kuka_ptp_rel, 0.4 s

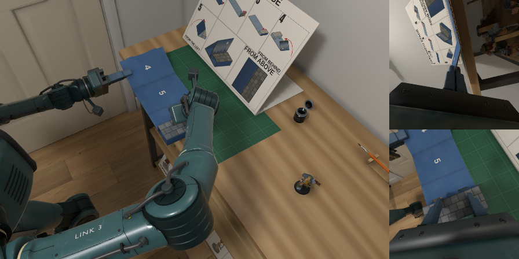R joints 105 18 -117 79 -52 42 -34, 551 27 44, 13 54 -83, 98 -21 1, 60. L joints -15 33 -6 126 -29 -24 117, 487 279 29, 100 -4 0, 2 50 -87, 2. Torso joints 261. Base. Camera 257 -481 764, 32 50 -80, 85 -53 1

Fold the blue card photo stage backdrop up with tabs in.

R: GRIP(60.3)
L: PTP_REL {A1 5.54, A2 9.12, A3 -9.72, A4 3.45, A5 -6.15, A6 -11.21, A7 -17.59}
L: GRIP(0.0)
